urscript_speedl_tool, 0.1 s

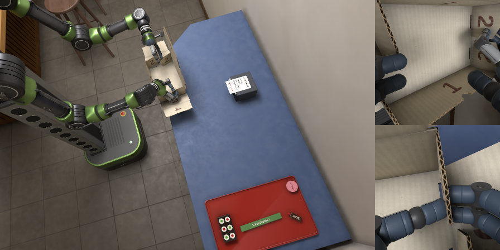R -161 1100 603, 66 73 17, 26 -1 -97, 0, tips 0 2 124, 12 15 129, -12 16 130. L -251 1039 771, 32 75 -58, 11 -64 -76, 61, tips 0 39 138, 12 -38 139, -12 -39 139. Base. Camera 1137, -8 93 34, 100 9 0

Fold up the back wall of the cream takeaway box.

speedl(in_tool([0.000, 0.000, 0.000, 0.00, 0.00, 0.00]), a=5) # right
rq_move(255) # right
set_thumb([0.000, 0.000, 0.000]) # right
set_index([0.000, 0.000, 0.000]) # right
set_middle([0.000, 0.000, 0.000]) # right
speedl(in_tool([0.000, 0.003, -0.002, 0.00, 0.00, 0.00]), a=5) # left
rq_move(134) # left
set_thumb([0.000, 0.000, 0.000]) # left
set_index([0.000, 0.000, 0.000]) # left
set_middle([0.000, 0.013, -0.003]) # left
set_base([0.000, 0.000, 0.00])
